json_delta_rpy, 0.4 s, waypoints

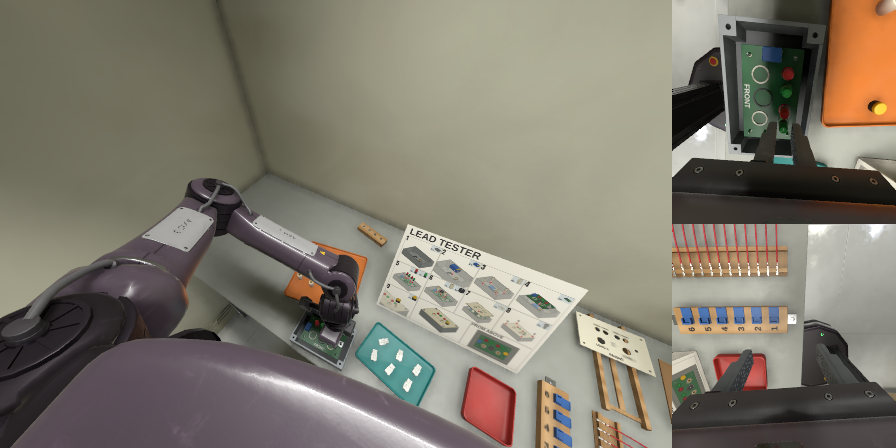R 134 -447 162, 0 0 -100, -99 12 0, 80. L 288 81 62, 0 0 -100, 99 -11 0, 18. Base. Head 20 50. Camera 125 24 756, 60 22 -77, 34 -94 0

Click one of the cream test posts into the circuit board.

{"right": {"position": {"x": 0.0, "y": -0.1, "z": 0.0}}, "left": {"position": {"x": 34.9, "y": 40.1, "z": 25.5}, "grip": 0.32}, "base": {"forward": 0.1, "left": 0.0, "turn_left": 0.0}}
